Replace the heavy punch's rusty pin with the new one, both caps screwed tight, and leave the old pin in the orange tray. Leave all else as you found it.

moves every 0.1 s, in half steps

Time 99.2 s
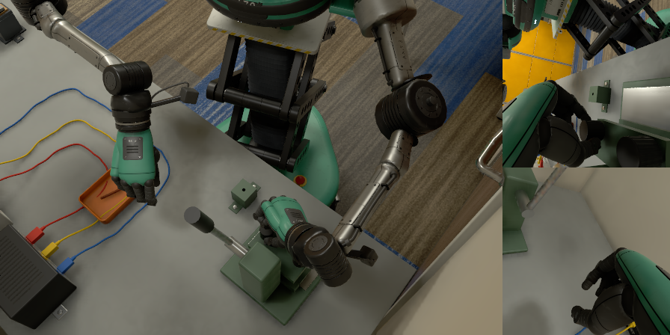C560 R448698351500600493500493400014t515527624i515567625m506544574r491540566l479539559e389659441 L503712335452587505506509401011t516472624i515436625m506455563r490457556l478458551e567676377

L501498502499496498500t502481494i503517494
L503496503501486497500t500496499i500504499
L502496506501448497500t500501500i500499500
L501498508500410500500t500501500i500499500
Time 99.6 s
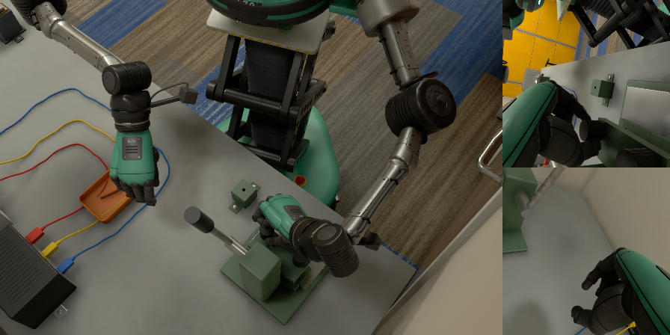C560 R448698351500600493500493400014t515527624i515567625m506544574r491540566l479539559e389659441 L503712335454588493529508405014t515473624i515434625m506455563r490457556l478458551e572678379

L499496511501390502500t500502500i500498500e635516569
L497498511501386502500t501502500i500498500
L494498508501392502500t501504500i500497500
L492500507501398502500i500497500
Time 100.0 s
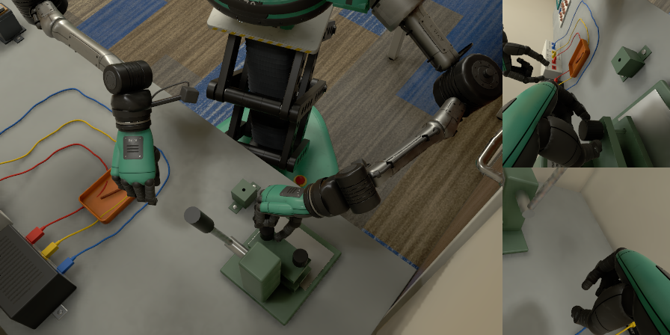C560 R448698352500600493500493400014t515527624i515567625m506544574r491540566l479539559e389659441 L503712335472588463587507452018t516476624i515431625m506455563r490457556l478458551e596678392

L491500505501406502500i500498500m500500501
L491500505501414502500t499501500m500501505r500500503l500502504e525492519
L491498503499418503500t499500500m500500506r500501504l500501503e501516508
L490500501498412501500m500500506r500502507l501502506
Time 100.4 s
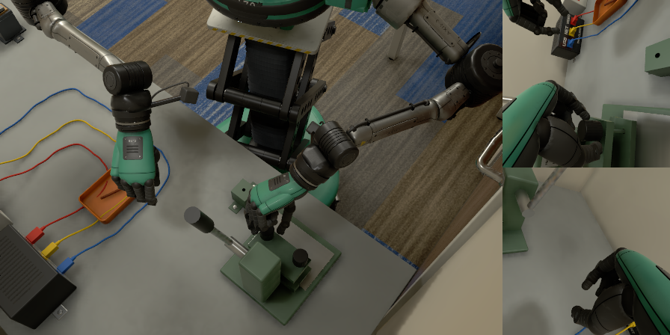C560 R448698352500600493500493400014t515527624i515567625m506544574r491540566l479539559e389659441 L503712336494588454600508503020t515478624i515429625m506456567r490457559l478460554e602677397

L491498497498404501500m500500506r500501504l501501504
L492498494498396501500r500500503l501501504
L491496492498390501500m500501503r500500502
L492496494497408499500m500500502r500500502l500500502
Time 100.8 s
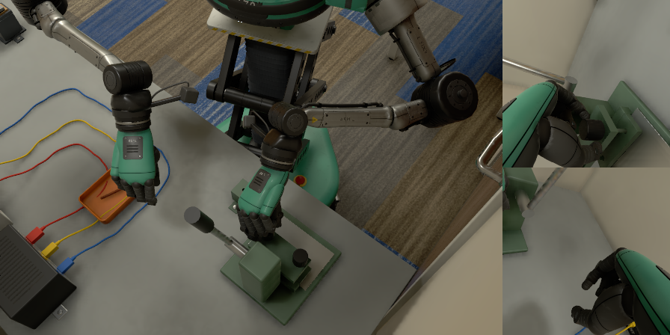C560 R448698351500600493500493400014t515527624i515567625m506544574r491540566l479539559e389659441 L502712335528589463568509573020t515478624i515429625m506457573r490459564l479461559e588689392

L496496499499450498500
Lr500501501
L503498501499498498500r500501501
hold
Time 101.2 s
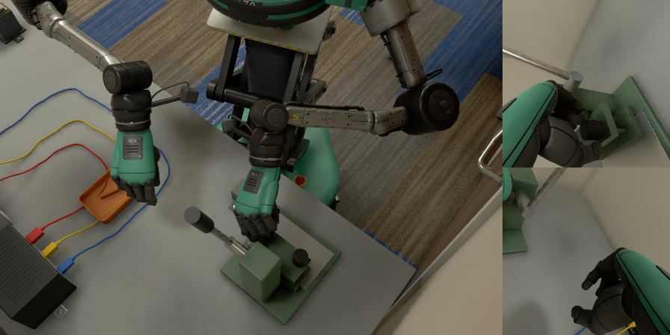C560 R448698352500600493500493400014t515527624i515567625m506544574r491540566l479539559e389659441 L502711335533588467558509581020t515478624i515429625m506456574r490459565l478461560e580692390

hold
Lt500495500i500505500r500500501
L500500500500504500500
L503500501500510500500t500495500i500505500
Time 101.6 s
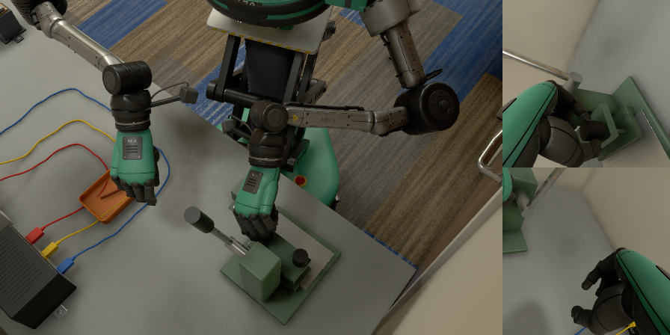C560 R448698351500600493500493400014t515527624i515567625m506544574r491540566l479539559e389659441 L502711335533588466559509580014t515474624i515433626m506456574r490460566l478461560e580692390

L503500501500520500500t500498500i500502500
L503500503500554500500t501484496i502517495m500500499r500500498l500500499
L508502504500588500500t503468487i506533486m500500497r500500497l501500497
L511500507500602500500t505458479i508540478
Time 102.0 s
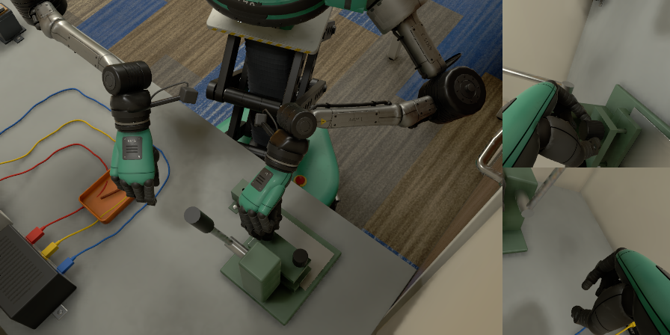C560 R448698351500600493500493400014t515527624i515567625m506544574r491540566l479539559e389659441 L502712335517588455588508548010t515471624i515435625m507456572r490460564l479461558e592687393

L510500505501600502500t505461481i508537480m500500497r500500497l501499497
L509498503501592502500t504463483i507538481m500500497r500500497l501500497
L509498501501586502500t504467485i507535483m500500497l501500498
L508498497501582502500t504473489i506530487m500500497r500500497l500500498
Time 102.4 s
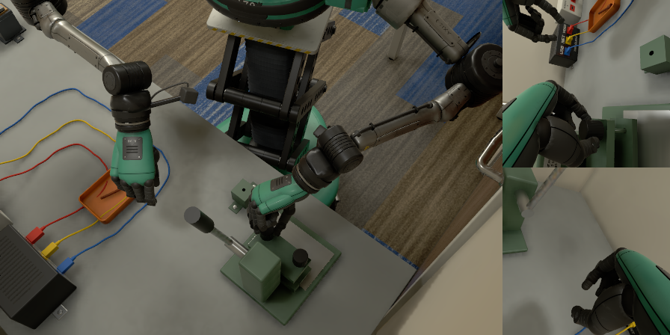C560 R448698351500600493500493400014t515527624i515567625m506544574r491540566l479539559e389659441 L503712335491588454600507494010t514470624i515435625m507456569r490460561l479461555e602677397

L508498497501588502500t503478492i504524491m500500497l500500498
L507498496501596502500t502483495i503519494m500500497r500499497l500500498
L506498494501606502500t502486496i503516495m500500497r500499497l500499498
L506498494499612503500t502487497i502515496m500500497
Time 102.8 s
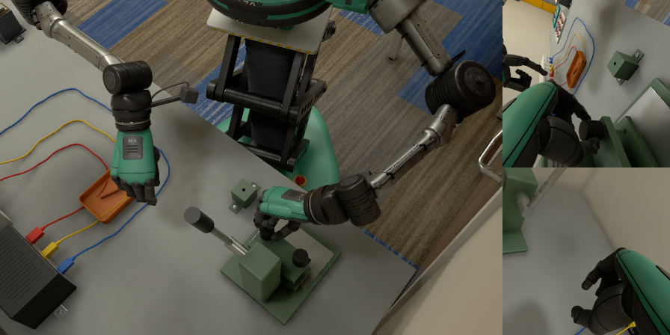C560 R448698351500600493500493400014t515527624i515567625m506544574r491540566l479539559e389659441 L503712335461588474568509427011t515472624i515435625m507456565r490459557l479460552e593680390

L504498492499614503500m500499498r499499498l500499499e379490428
L503500491498614501500t502482495i502519494l500499499
L502498493499586498500t503480493i503520493r500499499
L501498497499542496500t502481494i503519494r500498499l500499499
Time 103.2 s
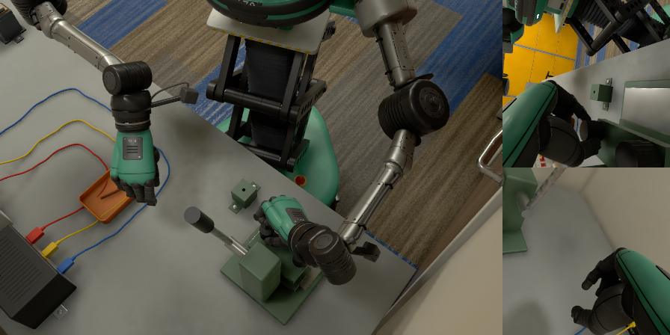C560 R448698351500600493500493400014t515527624i515567625m506544574r491540566l479539559e389659441 L503712335451587503511509401012t515472624i515435625m507455563r490458556l478459551e569677378

L501498502499512496500t502483495i503517495
Lt501482495i502518494
Lt501481494
L501498502499496498500t501490498i501509498
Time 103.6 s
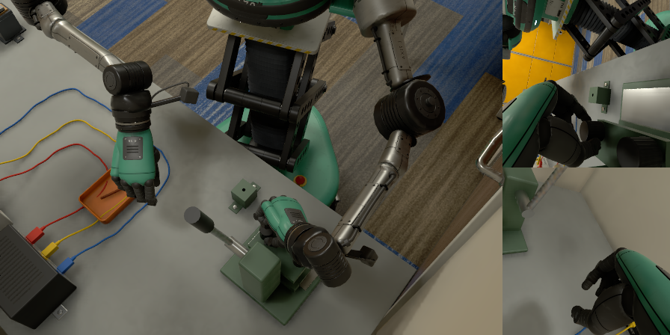C560 R448698351500600493500493400014t515527624i515567625m506544574r491540566l479539559e389659441 L503712335452588505505509401012t515473624i515436625m507455563r490457556l478458551e566676377

L501498502500492500500t501500500i501499500
L501500504500464500500i501499500
L500500506500424500500t500501500i500498500
L499498511500396500500t500501500i500498500e633522564
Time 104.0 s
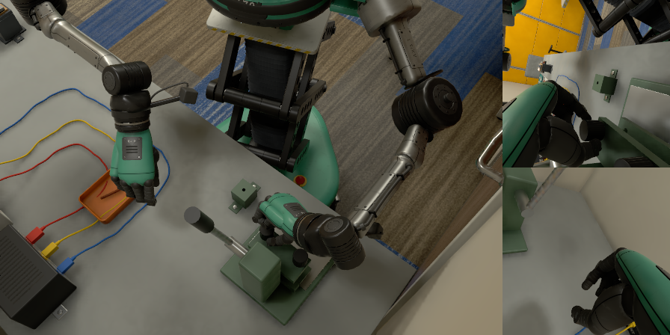C560 R448698351500600493500493400014t515527624i515567625m506544574r491540566l479539559e389659441 L503712335453588493531508405015t515474625i516433626m507455563r490457556l478458551e576680381

L499498511500386500500t500503500i500497500e633504572
L497498509502388499500t500504500i500496500e613486568
L492498509501396502500t500503500i500497500r500501501l500500501
L491498505501402502500i500499500m500501503r500501502l500501502
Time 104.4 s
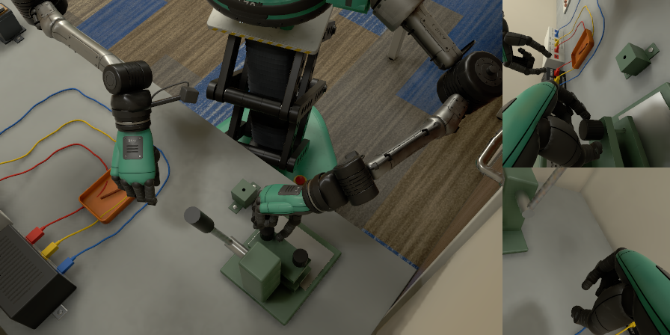C560 R448698352500600493500493400014t515527624i515567625m506544574r491540566l479539559e389659441 L503712335473589462588507453020t515478625i516429626m507455563r490457556l478458551e598678393

L491500505499410503500m500501507r500502505l500501503
L491500505499416503500m500502507r500501504l501502506e511508515
L491498503499416503500t500499500i499500500m500500506r500503504l501501504e487534504
L490498501498408501500m499500505r500501505l500500502
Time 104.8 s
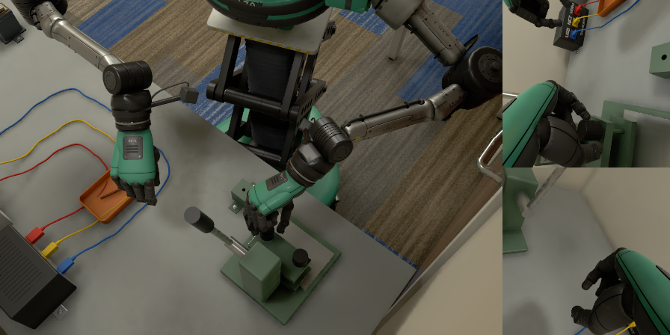C560 R448698352500600493500493400014t515527624i515567625m506544574r491540566l479539559e389659441 L502712336499589454599508512020t515478625i516429626m507457570r490459561l478460556e601679397

L490496495498400501500r500501505l500500502
L491496492498390501500
L491496492498396501500
L493496498497432499500l501500501
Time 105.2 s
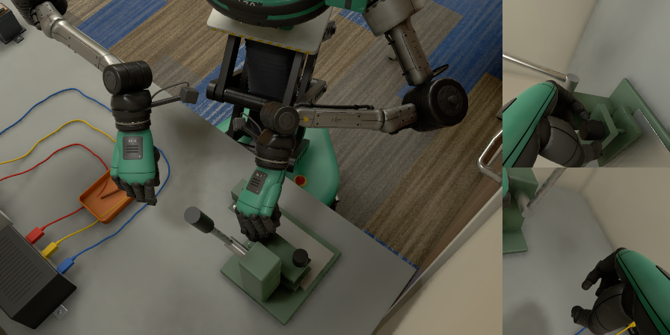C560 R448698351500600493500493400014t515527624i515567625m506544574r491540566l479539559e389659441 L502712335531589465562509578019t515477625i515429626m506457574r490460566l478460558e584691391

L496496501497472499500
hold
Ll500501501
Lt500496500i500505500
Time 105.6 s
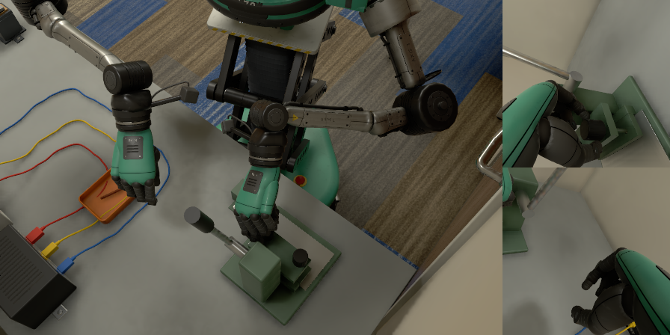C560 R448698352500600493500493400014t515527624i515567625m506544574r491540566l479539559e389659441 L502711335533588466558509581019t515477625i515429626m506457574r490460566l479461559e580693390

L500500500499502498500t500494500i500506500
L500500500500506500500i500506500
L503500501500510500500t500493498i501507498
L503500501500522500500t502478493i504521493m500500498r500499498l501499498
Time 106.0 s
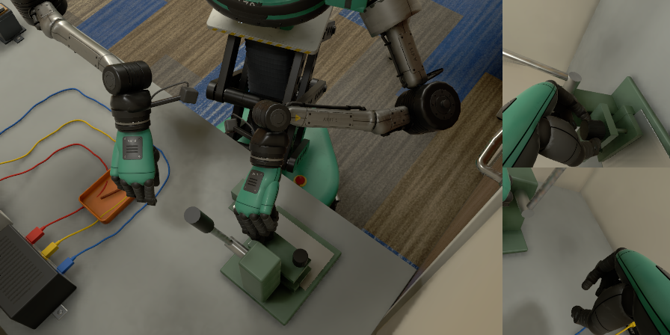C560 R448698351500600493500493400014t515527624i515567625m506544574r491540566l479539559e389659441 L502712335532588465562509578012t515472624i515433626m506457574r490460566l478461559e581692390

L505500503500556500500t503467486i506533485m500500497r500500497
L506502504500590500500t503467486i505534485l501500497
L509502508500602500500t504465484i505534483m500500497r500500497l500500498
L508500506501600502500t504467486i506532485m500500497r500500497l500500498
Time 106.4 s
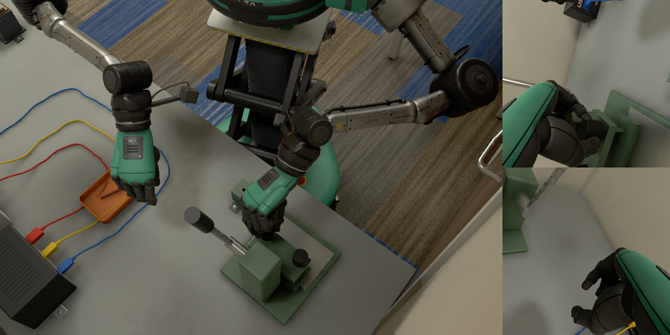C560 R448698351500600493500493400014t515527624i515567625m506544574r491540566l479539559e389659441 L502712335512588453592508538009t515470624i516435625m506457571r490460563l479461556e597684395

L508500504501592502500t504471488i504530487m500500497r500500497l500500498
L509498501501586502500t504474490i504527489m500500497r500500497l501499498
L508498499501586502500t504479493i504522492m500500497l501499498
L508500497503592501500t504482494i500520493m500500497r500499497l500499498
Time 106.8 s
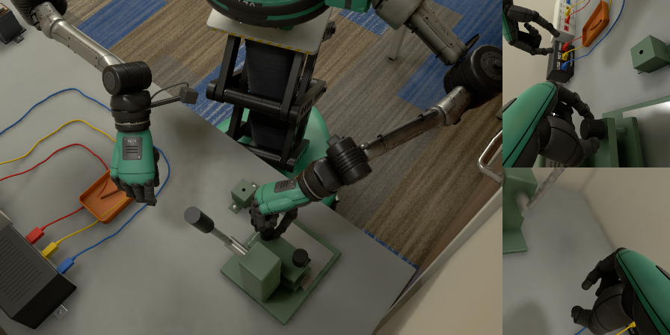C560 R448698351500600493500493400014t515527624i515567625m506544574r491540566l479539559e389659441 L503712335479588457595508470010t515471624i519435625m506457566r490460559l479460553e602677396

L508500499500600500500t504478492i498523491m501500497l500500498
L507498496500608500500i502523492m500499498l500500498
L504498494500612500500t504480493i504522492m500499498r499499499l500499499
L504498492500614500500t503481494i503521493m500499499l500499499e375486428
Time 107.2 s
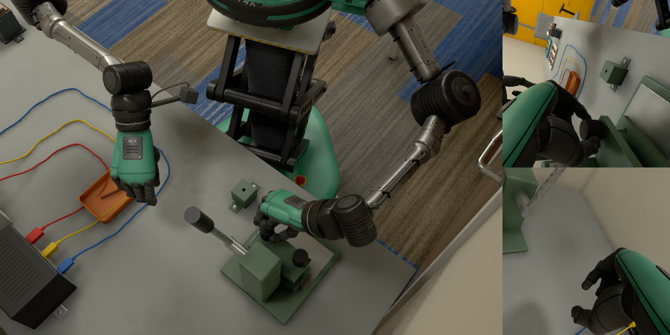C560 R448698351500600493500493400014t515527624i515567625m506544574r491540566l479539559e389659441 L503712335455588484549509413011t516471624i516434625m506456563r490459557l478459551e586682386

L502500493498612501500t503481494i503520493m500499499r500499499
L501498497499578498500r500499499
L502498499499534498500t502482494r500498499
Lt501479493i502520493
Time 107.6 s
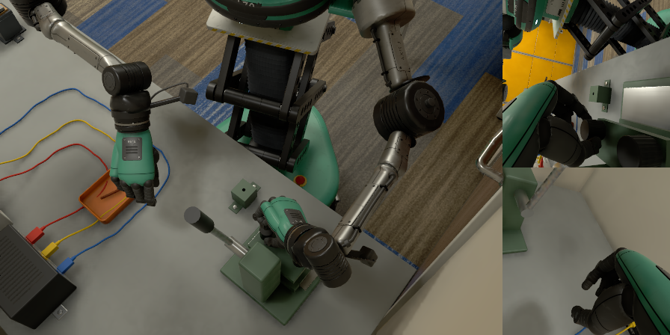C560 R448698351500600493500493400014t515527624i515567625m506544574r491540566l479539559e389659441 L503712335452587505506509401011t517471624i516435625m506455563r490457556l478458551e566677377

L505500503499500498500t502476491i503523491
Lt503473490i504526490
L500498500500500500500i504525490
hold
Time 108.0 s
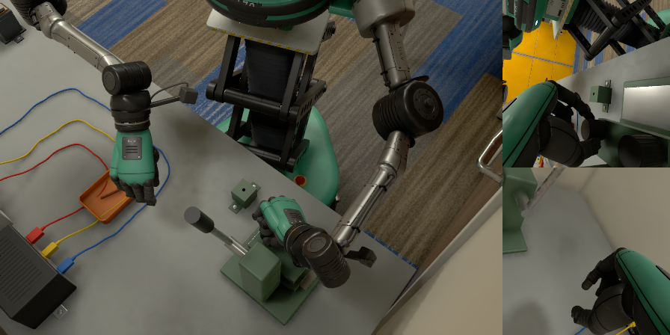C560 R448698351500600493500493400014t515527624i515567625m506544574r491540566l479539559e389659441 L502712335452587506505509401011t516472624i520436625m506455563r490457556l478458551e566677377

hold
L503500501
hold
hold
L503498501499496498500t503484496i501514496
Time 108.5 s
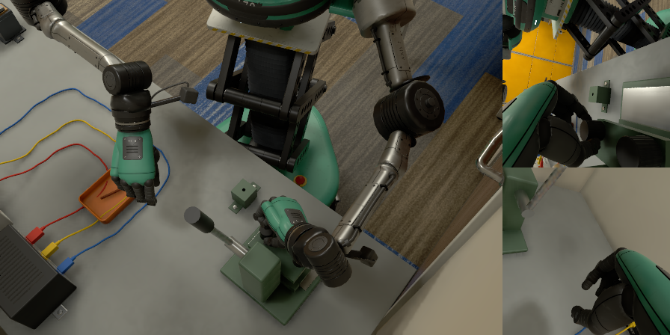C560 R448698351500600493500493400014t515527624i515567625m506544574r491540566l479539559e389659441 L503712335452587505505509401011t515472624i516436625m506455563r490457556l478458551e566677377

L503498503499484498500t500499500i500501500
L502498506501448497500t500501500i500499500
L501498508502410499500t500501500i500499500
L499498511500390500500t501502500i501499500e633520570
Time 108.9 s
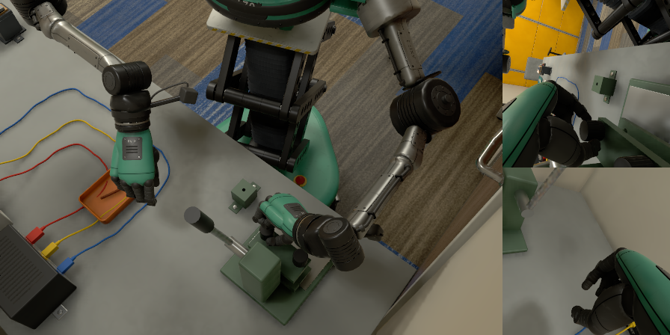C560 R448698351500600493500493400014t515527624i515567625m506544574r491540566l479539559e389659441 L503712335454588494529508405014t514474624i516434626m506455563r490457556l478458551e578681382

L497498511500386500500t501502500i501498500e625498572
L494498508501392502500t501504500i501497500e604482565
L492500507501398502500i500497499
L491500505501406502500t500502500i500499500
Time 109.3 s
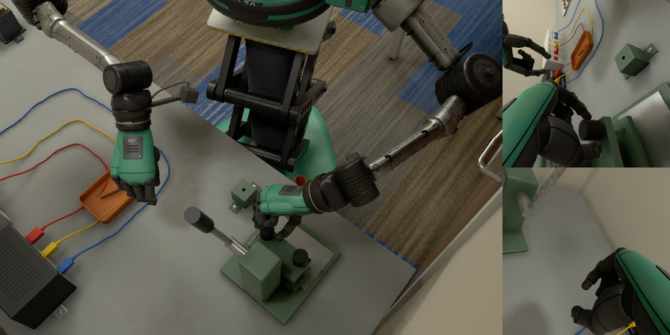C560 R448698352500600493500493400014t515527624i515567625m506544574r491540566l479539559e389659441 L503712335472588463587507452019t515477624i517431626m506455563r490457556l478458551e599679394

L489498506499412503500i499500500m500501504r500501502l500501502e525496523
L491498503499414503500m500502507r500502506l500502505e499520511
L490498501498410501500i499500500m500501508r500501504l500501504e473540496
L491498497498402501500i499499500m500500506r500503504
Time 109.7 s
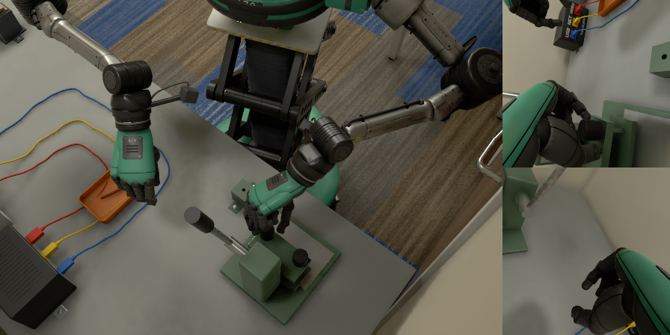C560 R448698352500600493500493400014t515527624i515567625m506544574r491540566l479539559e389659441 L502712336503589454598507519019t515478624i516430625m506457569r490459560l478460555e600681397

L489496493498394501500m500500505r500502504l500500502
L491496492498388501500m500500502
L494496496497412499500m500500502
L496496499497454499500r500499502l501500502
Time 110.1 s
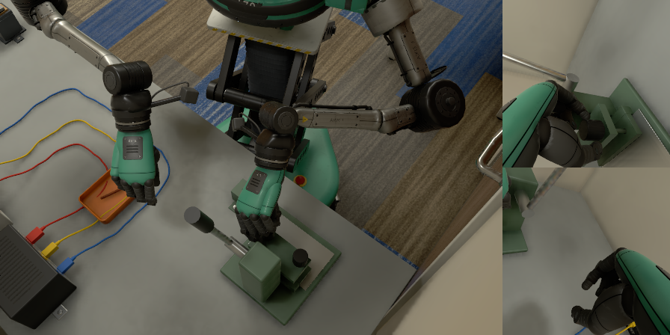C560 R448698351500600493500493400014t515527624i515567625m506544574r491540566l479539559e389659441 L502712335531588465562509578020t515478624i515429625m506457573r490461564l478460557e582693391

hold
hold
Lt500499500i500501500l500501502
L500500500500502500500t500495500i500505500
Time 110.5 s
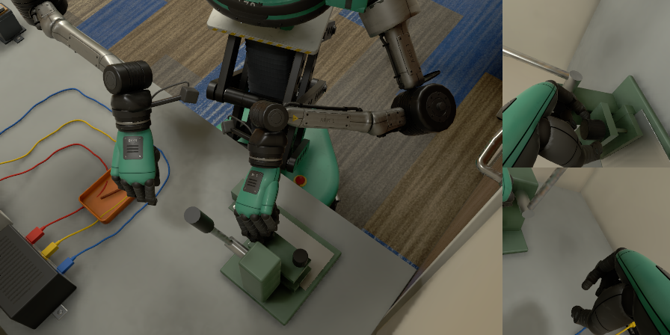C560 R448698351500600493500493400014t515527624i515567625m506544574r491540566l479539559e389659441 L502712335534588467558509581020t515478624i515429625m506457574r490460566l479460559e579694390

L500500500500504500500
L501500502500510500500t500495500i500505500
L501500504500520500500t500499500i500502500
L506500504500554500500t501483495i502518494m500500499r500500499l501500498
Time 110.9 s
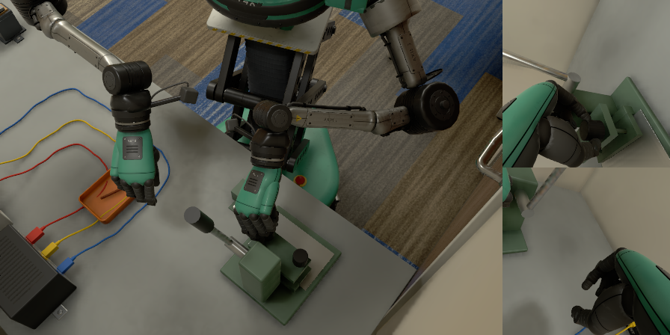C560 R448698351500600493500493400014t515527624i515567625m506544574r491540566l479539559e389659441 L502712335531588464563509577014t515473625i515433626m506457574r490460566l478461560e582693391

L508502506500588500500t503467486i505533485m500500497r500500497
L510500505500602500500t504460481i507539479l501500497
L510498505500600500500t504463482i507538480m500500497r500500497
L508498504501594502500t505462482i506539479m500500497r500500497l501500497
